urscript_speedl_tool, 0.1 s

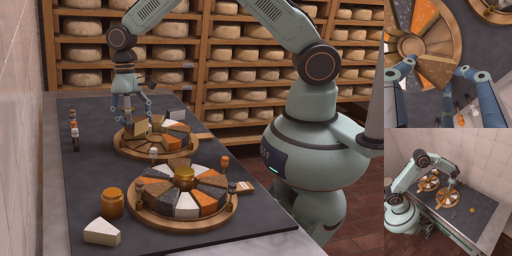R -158 449 1071, 12 98 -17, -79 0 -62, 58, tips 0 -70 147, 17 10 146, -19 9 146. Base. Camera 1359, 3 39 92, 100 -8 0

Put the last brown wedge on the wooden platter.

speedl(in_tool([-0.023, 0.010, 0.101, 0.05, -0.02, 0.00]), a=5)
rq_move(177)
set_thumb([0.000, 0.000, 0.000])
set_index([0.000, 0.000, 0.000])
set_middle([0.000, 0.000, 0.000])
set_base([0.000, 0.000, 0.00])
